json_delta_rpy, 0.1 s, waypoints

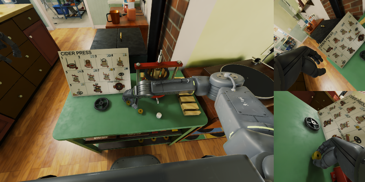R 453 11 21, 0 0 -100, 63 78 0, 21, tips 13 23 104, 17 58 105, 3 57 105, -11 53 103, -23 54 92. L 481 399 341, 0 -1 -100, -98 20 0, 20, tips 12 -23 105, 20 -55 106, 5 -56 105, -8 -33 56, -18 -33 50. Base. Head -6 52. Camera 129 -6 540, 62 -6 -78, -10 -99 0

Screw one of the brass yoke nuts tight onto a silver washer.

{"right": {"position": {"x": 0.8, "y": -0.2, "z": 54.4}, "rotation": {"roll": -0.1, "pitch": 0.1, "yaw": 5.5}, "grip": 0.09, "thumb": {"thumb_x": 1.2, "thumb_y": 10.1, "thumb_z": -2.6}, "index": {"index_x": -0.5, "index_y": -8.6, "index_z": -2.0}, "middle": {"middle_x": 0.1, "middle_y": -2.9, "middle_z": -1.1}, "ring": {"ring_x": 0.0, "ring_y": -0.1, "ring_z": 0.0}, "little": {"little_x": 0.1, "little_y": -0.1, "little_z": 0.0}}, "left": {"position": {"x": -0.2, "y": 0.0, "z": 0.4}, "rotation": {"roll": 0.1, "pitch": -0.1, "yaw": 0.5}, "thumb": {"thumb_x": 0.1, "thumb_y": 0.9, "thumb_z": 0.0}, "index": {"index_x": -0.2, "index_y": 0.8, "index_z": 0.0}, "middle": {"middle_x": 0.0, "middle_y": 0.1, "middle_z": 0.0}, "little": {"little_x": 0.2, "little_y": 0.0, "little_z": 0.2}}, "base": {"forward": 0.0, "left": -0.3, "turn_left": 0.0}, "head": {"pan": 0.3, "tilt": 0.0}}
